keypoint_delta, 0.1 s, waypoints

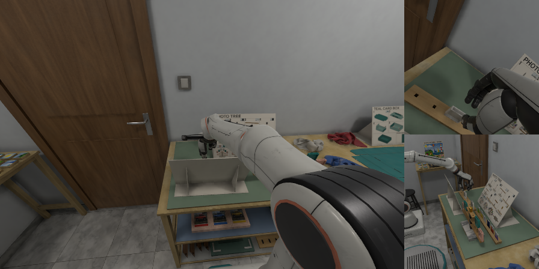R 9 509 583, 0 100 -1, -8 1 100, 26, tips 22 43 176, 34 90 178, 9 90 178, -14 57 93, -30 56 84. Base. Camera 635, 0 53 85, 100 0 0

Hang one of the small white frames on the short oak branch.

R497515499499500495499500504t500500500i501500500m500500500r500500500l500499500 B500500500
